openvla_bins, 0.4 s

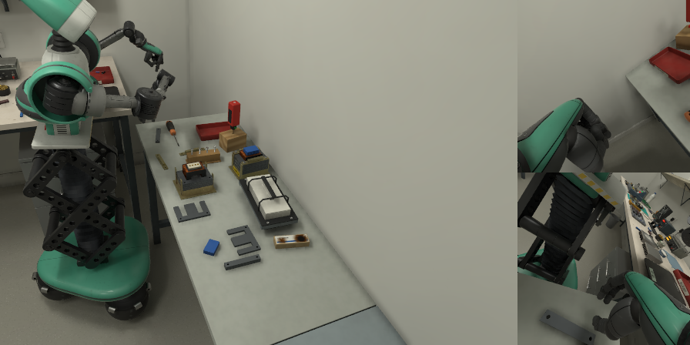R -512 -245 1823, -2 80 60, -99 6 -10, 27, tips 15 26 125, 24 68 125, 7 68 125, -10 41 66, -21 39 60. L -504 -507 1930, -8 80 60, -89 21 -41, 0, tips 21 -44 81, 17 -48 125, 6 -44 75, -10 -40 66, -22 -39 59. Base. Camera 1005, 8 -80 -59

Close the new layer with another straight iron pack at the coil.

152 159 140 128 128 128 72 128 128 128 128 128 128 128 128 128 128 128 128 128 128 128 128 128 128 128 128 128 0 128 128 128 128 128 128 128 128 128 128 128 128 128 128 128 128 128 128
